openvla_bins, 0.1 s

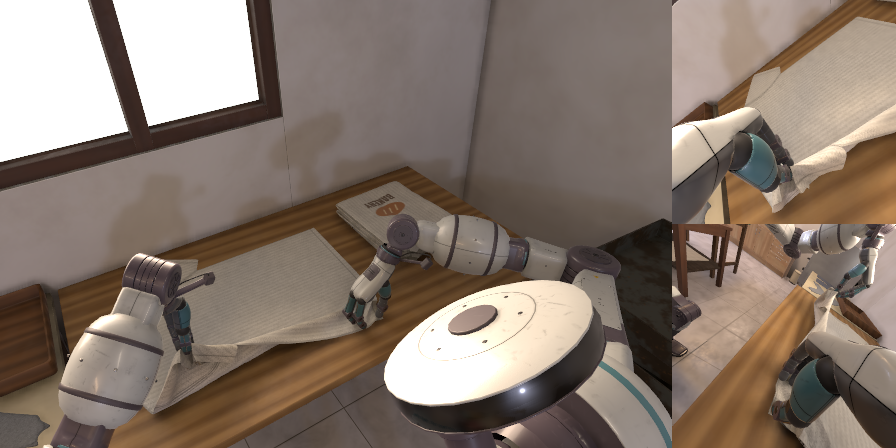R 92 248 1266, 5 81 59, -85 34 -40, 37, tips 21 30 153, 30 86 155, 6 87 154. L -339 268 1069, 16 92 37, 45 26 -85, 0, tips 20 -46 153, 30 -62 155, 7 -62 153. Base. Camera 962, -3 -81 -58

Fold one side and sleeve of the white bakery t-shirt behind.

128 128 128 128 128 128 62 128 128 128 128 127 128 128 127 128 128 128 128 128 128 128 0 128 128 128 128 128 128 128 128 128 128 128 128
